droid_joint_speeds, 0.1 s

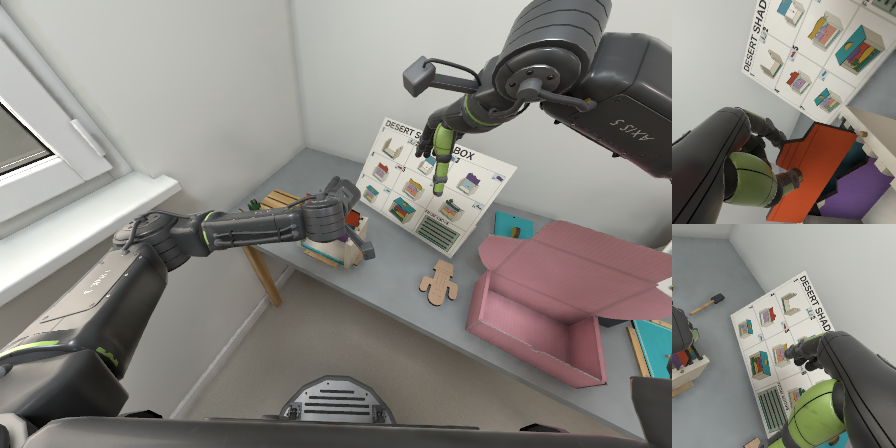R joints 102 46 -71 117 -105 98 -113, 457 -162 355, 0 0 -100, 100 0 0, 96, tips 15 -12 123, 21 106 124, 4 106 125, -13 107 122, -28 104 102. L joints 69 22 -80 113 13 -85 40, 527 8 186, 51 28 -81, -75 60 -26, 3, tips 21 -42 124, 22 -76 126, 6 -44 74, -10 -40 67, -21 -39 60. Torso joints 430. Base. Head 2 48. Camera 102 1 596, 66 2 -75, 3 -100 0

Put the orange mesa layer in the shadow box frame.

[0.00, 0.00, 0.00, 0.00, 0.00, 0.00, 0.00, 0.00, 0.000, 0.000, 0.000, 0.000, 0.000, 0.000, 0.000, 0.000, 0.000, 0.000, 0.000, 0.000, 0.000, 0.000, 0.000, -0.18, 0.19, 0.28, 0.03, 0.22, 0.37, 0.19, 0.97, 0.000, 0.000, 0.000, 0.000, 0.000, 0.000, 0.000, 0.000, 0.000, 0.000, 0.000, 0.000, 0.000, 0.000, 0.000, 0.000, 0.000, 0.000, 0.00, 0.00, 0.00]
